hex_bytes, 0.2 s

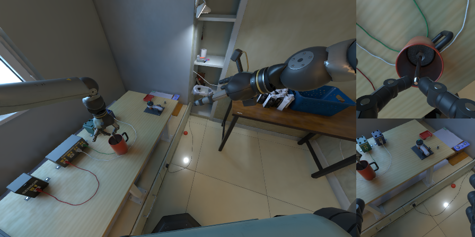R 123 241 359, -51 63 59, 76 0 65, 126, tips 0 -75 145, 23 74 147, 0 74 147, -23 74 147. L -389 551 422, -7 100 0, 93 7 36, 6, tips 0 12 144, 23 -78 145, 0 -11 146, -23 -86 142. Base. Camera 739, 0 71 70, 100 0 0

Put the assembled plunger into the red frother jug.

7FB8027F780080080000080080080080080080080080080080080080089B6BB6B485592D745D3B80086A80D80076C7AA80079F80480079A7B5800800800
